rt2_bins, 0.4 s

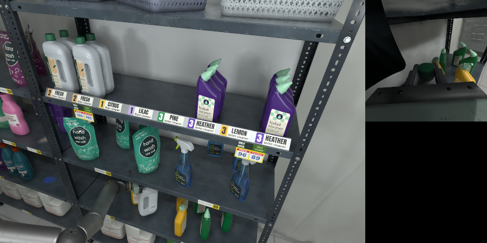R 634 -443 281, 69 -70 -18, -71 -70 2, 34. Base. Camera -144 -858 1240, 80 26 -54, 33 -94 3

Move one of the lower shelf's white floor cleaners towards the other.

0 121 141 127 135 130 185 199 128 128 128
